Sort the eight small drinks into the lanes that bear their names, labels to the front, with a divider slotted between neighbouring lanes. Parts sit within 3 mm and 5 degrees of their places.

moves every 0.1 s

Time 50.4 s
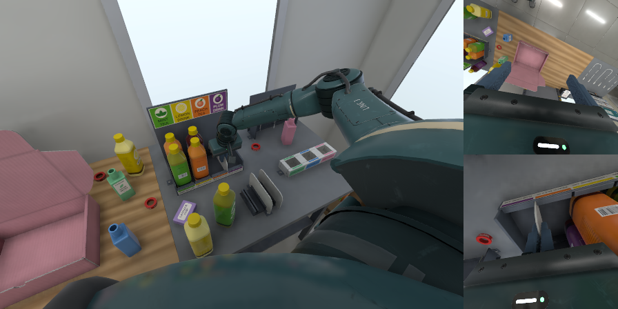C545 R494639383489597522410499457009e560548345 L382491254500600500418500442110e409472194 E464546

R500501500500500500540
R500499500500500500538
hold
hold
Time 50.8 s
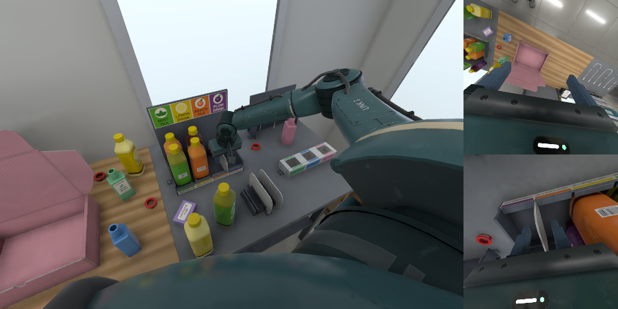C545 R494639383489597522410500457045e560549345 L382491254500600500418500442110e409472194 E464546

hold
hold
R501495500
R501486500
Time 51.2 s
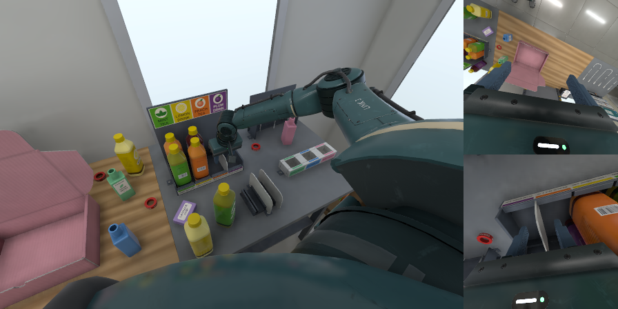C545 R495637383489597522410500457052e560548345 L382491254500600500418500442110e409472194 E464546

R500473501
R499459500e510481500
R499448500e510476500
R498444501500501500500e511475499
